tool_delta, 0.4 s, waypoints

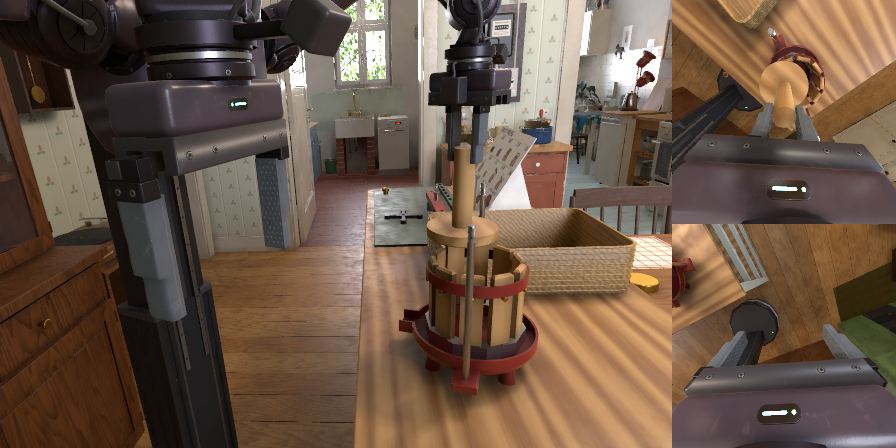R -82 112 274, 0 100 0, -42 0 -91, 110. L 193 108 641, -1 100 1, 62 1 -79, 31. Base. Camera 447, -2 31 95, 100 6 0

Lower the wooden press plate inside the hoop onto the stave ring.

R499499499500500500500 L493533511499500499469 B500500500
